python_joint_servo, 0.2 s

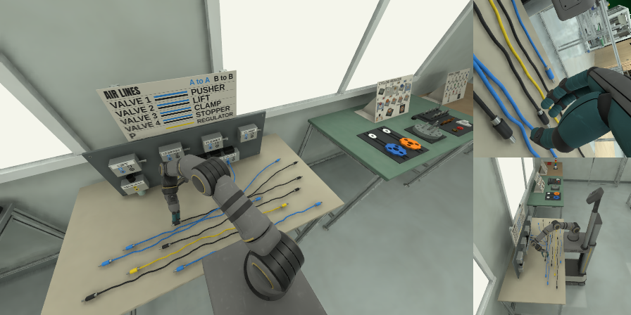R joints -19 60 10 69 22 87 -169, 392 262 78, -11 31 -94, -99 -4 10, 23, tips 12 21 104, 20 57 105, 5 57 105. Torso joints 586. Base. Camera 14 128 759, 64 -28 -72, -40 -92 0
arm.servo_j([-0.339, 1.039, 0.175, 1.199, 0.390, 1.523, -2.944])
arm.gripper.move(0.023)
arm.move_thumb(0.012, 0.021, 0.104)
arm.move_index(0.020, 0.057, 0.105)
arm.move_middle(0.005, 0.057, 0.105)
torso.move(0.586)
base.move(0.000, 0.000, 0.000)

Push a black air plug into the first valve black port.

arm.servo_j([-0.343, 1.120, 0.176, 1.170, 0.379, 1.473, -2.965])
arm.gripper.move(0.024)
